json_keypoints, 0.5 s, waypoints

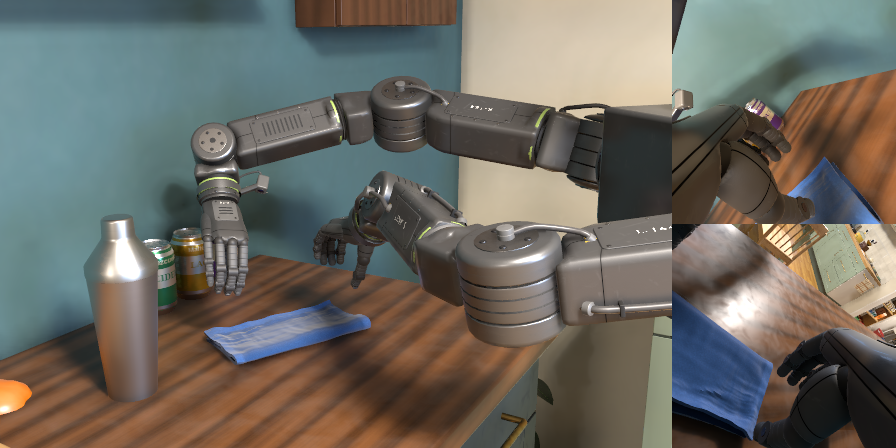R 591 -333 93, 13 2 -99, -16 99 0, 45, tips 13 10 104, 17 68 105, 3 68 105, -11 69 102, -23 70 92. L 416 -332 97, 12 -32 -94, -25 90 -34, 45, tips 12 -10 105, 18 -68 105, 4 -68 105, -11 -69 103, -23 -70 92. Camera 648 702 444, -20 -95 -25, -98 21 -2
{"right": {"points": [574.9, -335.8, 211.8, 596.1, -365.5, 92.9, 585.4, -301.0, 92.9], "thumb": [12.6, 10.4, 104.4], "index": [17.4, 68.3, 105.1], "middle": [3.2, 68.4, 105.0], "ring": [-10.6, 68.5, 102.0], "little": [-22.8, 70.4, 91.6]}, "left": {"points": [402.5, -293.0, 209.7, 408.1, -302.1, 85.8, 424.8, -361.2, 108.1], "thumb": [12.5, -10.3, 104.7], "index": [17.6, -68.1, 105.4], "middle": [3.6, -68.3, 105.1], "ring": [-10.9, -68.8, 102.6], "little": [-22.9, -70.4, 91.7]}}

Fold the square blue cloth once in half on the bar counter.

{"right": {"points": [573.5, -334.5, 230.0, 594.3, -364.5, 111.1, 583.7, -299.7, 111.0], "thumb": [12.6, 10.9, 104.3], "index": [17.4, 67.7, 105.1], "middle": [3.3, 67.6, 104.9], "ring": [-10.5, 68.7, 102.0], "little": [-22.8, 70.6, 91.6]}, "left": {"points": [392.9, -274.8, 226.0, 394.8, -276.9, 101.5, 412.2, -337.6, 120.2], "thumb": [12.1, -9.6, 104.9], "index": [17.6, -68.4, 105.4], "middle": [3.7, -68.1, 105.4], "ring": [-10.8, -69.1, 102.5], "little": [-22.8, -70.8, 91.6]}}
